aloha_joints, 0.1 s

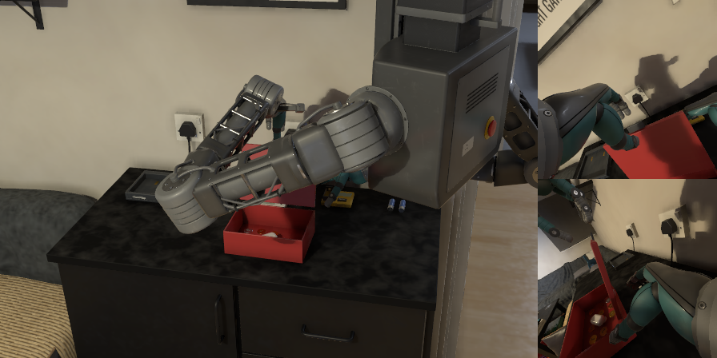R joints -41 21 -7 133 -147 25 -134, 354 -119 104, 28 81 -51, 94 -33 0, 93, tips 15 -7 124, 21 100 126, 4 101 125, -12 101 122. L joints 60 31 -69 120 49 -57 26, 443 -84 265, 13 -23 -96, -49 83 -27, 44, tips 15 -18 125, 21 -76 126, 4 -77 125, -12 -77 122. Torso joints 644. Base. Camera -495 1171 948, 54 -70 -46, -80 -60 -3
[1.047, 0.534, -1.211, 2.089, 0.848, -0.995, 0.449, 0.46, 0.015, -0.018, 0.125, 0.021, -0.076, 0.126, 0.004, -0.077, 0.125, -0.012, -0.077, 0.122, -0.710, 0.370, -0.128, 2.322, -2.570, 0.441, -2.334, 0.97, 0.015, -0.007, 0.124, 0.021, 0.100, 0.126, 0.004, 0.101, 0.125, -0.012, 0.101, 0.122, 0.644, 0.000, 0.000, 0.000]

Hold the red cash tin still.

[1.059, 0.499, -1.221, 2.032, 0.879, -0.954, 0.386, 0.45, 0.015, -0.018, 0.125, 0.021, -0.076, 0.126, 0.004, -0.077, 0.125, -0.012, -0.077, 0.122, -0.731, 0.355, -0.139, 2.282, -2.587, 0.404, -2.366, 0.96, 0.015, -0.007, 0.124, 0.021, 0.100, 0.125, 0.004, 0.101, 0.125, -0.013, 0.101, 0.122, 0.644, 0.000, 0.000, 0.000]
